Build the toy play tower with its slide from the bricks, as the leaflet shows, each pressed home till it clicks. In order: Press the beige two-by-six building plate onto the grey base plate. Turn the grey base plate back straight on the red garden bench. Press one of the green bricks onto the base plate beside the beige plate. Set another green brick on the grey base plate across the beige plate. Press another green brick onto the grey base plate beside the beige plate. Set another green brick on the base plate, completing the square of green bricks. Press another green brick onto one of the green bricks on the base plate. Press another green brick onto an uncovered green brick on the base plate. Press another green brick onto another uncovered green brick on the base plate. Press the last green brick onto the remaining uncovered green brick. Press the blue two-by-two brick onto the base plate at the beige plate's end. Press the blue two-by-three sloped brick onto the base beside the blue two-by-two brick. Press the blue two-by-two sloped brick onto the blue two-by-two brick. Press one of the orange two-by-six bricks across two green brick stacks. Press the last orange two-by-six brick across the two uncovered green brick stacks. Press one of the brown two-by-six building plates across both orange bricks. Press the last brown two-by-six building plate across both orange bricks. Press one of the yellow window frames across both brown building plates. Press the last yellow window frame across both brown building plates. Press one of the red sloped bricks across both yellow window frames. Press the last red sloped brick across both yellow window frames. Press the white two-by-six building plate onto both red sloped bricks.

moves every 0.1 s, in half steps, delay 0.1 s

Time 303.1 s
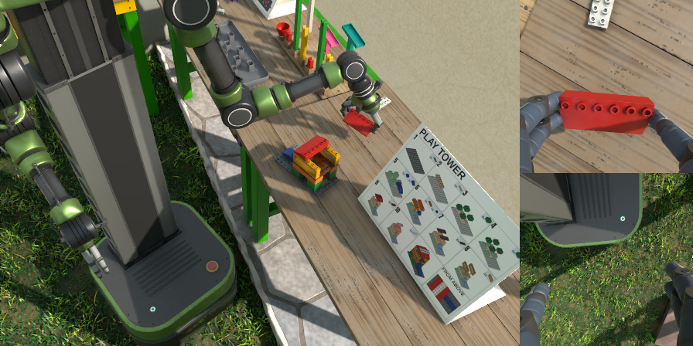C551 R370817429500600500565500424126t500425646i512574647m488574647e335719474 L577772526509595529565517426090t500553645i512446647m488446647e479737504

L505476467544588500500
L507478466543590498500
L508480468543590498500
L507482471542588496500
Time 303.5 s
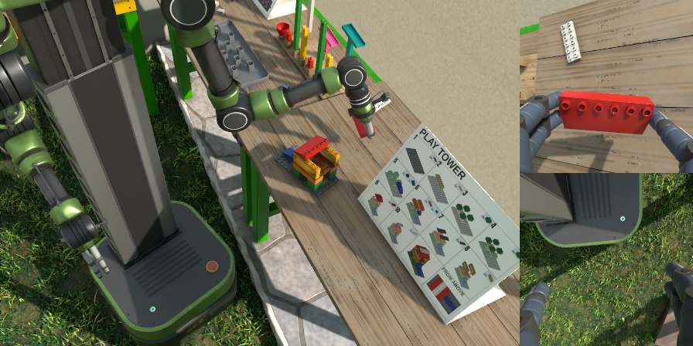C551 R370817429500600500565500424126t500425646i512574647m488574647e335719474 L579768521531585543517540410090t500553645i512446647m488446647e476738501

L507484473542588496500
L508484474540588497500
L510484474540590497500
L510482474539590498500
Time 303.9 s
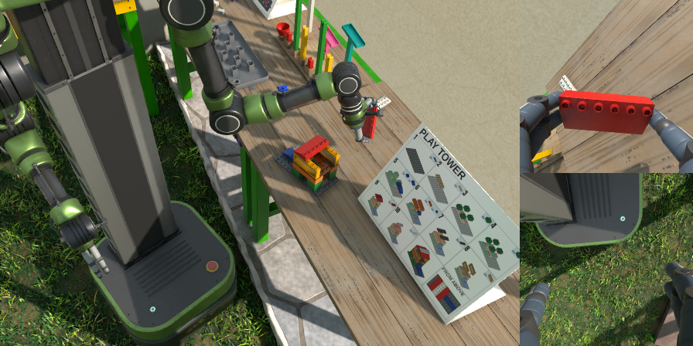C551 R370817429500600500565500424126t500425646i512574647m488574647e335719474 L581765516556572540472562427090t500553645i512446647m488446647e472739500

L508482474538592501500
L506482473537592503500
L503484472536592506500
L499484470536592506500
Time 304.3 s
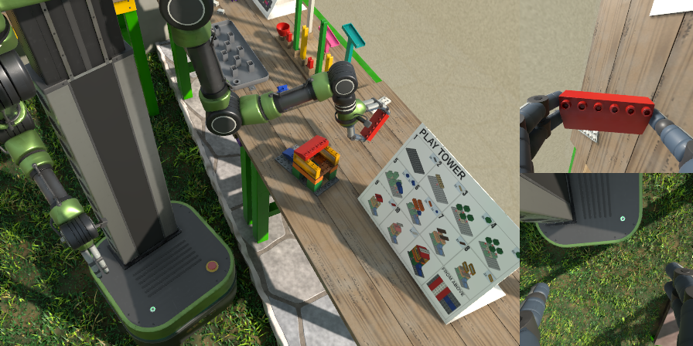C551 R370817429500600500565500424126t500425646i512574647m488574647e335719474 L583762510573566517441575470090t500553645i512446647m488446647e471739500

L495484469534592507500
L488484468533592505500
L483484468533594505500
L476482467532594503500
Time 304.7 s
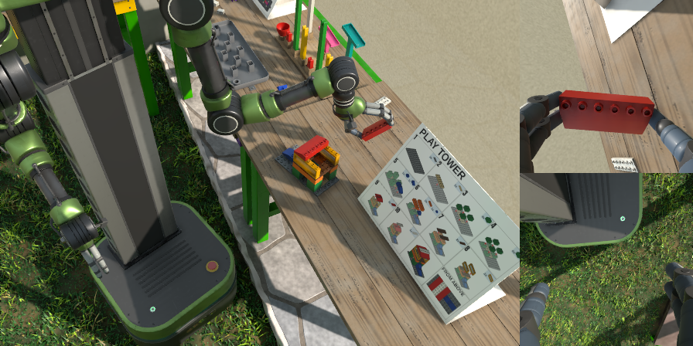C551 R370817429500600500565500424126t500425646i512574647m488574647e335719474 L582759505574567492435574516090t500553645i512446647m488446647e472739500

L474480466531594501500
L469478466532594499500
L468478464535594500500
L465478461536592501500
